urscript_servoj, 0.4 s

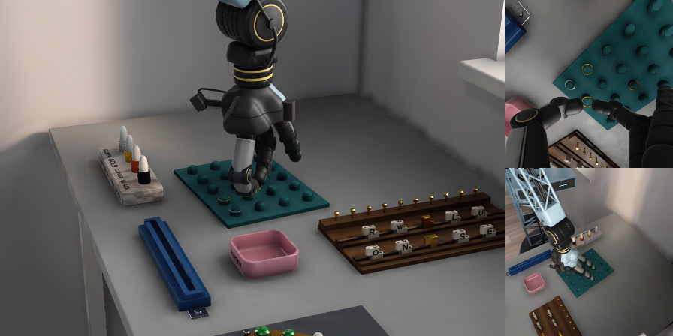R joints 21 39 24 117 -30 27 -34, 641 -9 827, 3 3 -100, 53 85 4, 13, tips 0 -21 158, 30 119 162, 0 15 161, -30 118 162. Torso joints 484. Base. Camera 376 -1213 1390, 19 90 -40, 98 -21 0
servoj([0.3663, 0.6845, 0.4145, 2.0483, -0.5203, 0.4772, -0.5880])
rq_move(233)
set_thumb([0.000, -0.021, 0.158])
set_index([0.030, 0.119, 0.162])
set_middle([0.000, 0.015, 0.161])
set_ring([-0.030, 0.118, 0.162])
set_torso([0.484])
set_base([0.000, 0.000, 0.0000])

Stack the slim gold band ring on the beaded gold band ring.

servoj([0.2480, 0.5745, 0.4068, 2.1973, -0.4829, 0.4224, -0.4378])
rq_move(255)
set_thumb([0.000, -0.019, 0.157])
set_index([0.030, 0.119, 0.161])
set_middle([0.000, 0.012, 0.159])
set_ring([-0.030, 0.119, 0.162])
